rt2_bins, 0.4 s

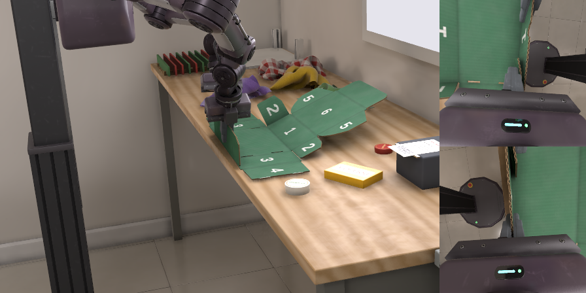R 339 -116 40, 0 38 -93, 100 -2 -1, 3. L 364 6 61, -8 -37 -93, -100 4 7, 0. Base. Camera -52 -1795 585, 20 93 -31, 97 -24 -7

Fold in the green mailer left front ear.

0 128 128 128 128 128 128 255 126 128 128 128 128 128 255 128 128 128
